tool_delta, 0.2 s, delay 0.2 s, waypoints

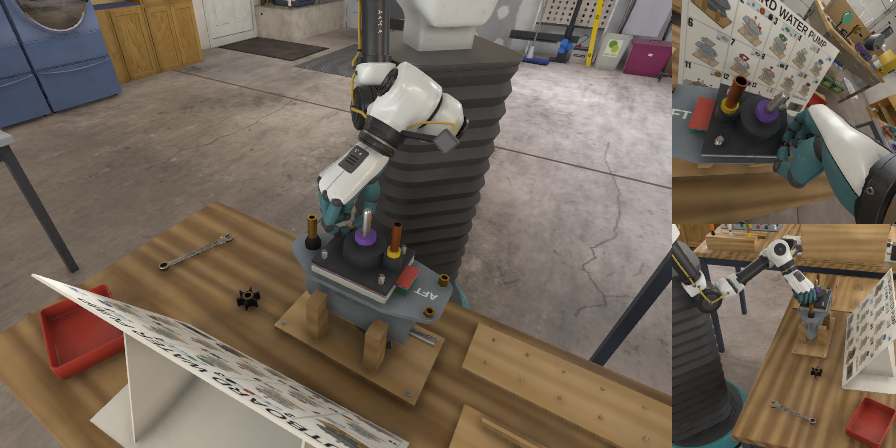R 24 370 462, 0 100 0, -83 0 -55, 1, tips 18 34 105, 19 56 107, 7 43 71, -10 40 64, -21 39 57. Base. Camera 562, 1 61 79, 100 -1 0

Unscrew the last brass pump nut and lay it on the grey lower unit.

R499501499499500448499t501511495i502489494m500500498r500500498l501500499 B500500500
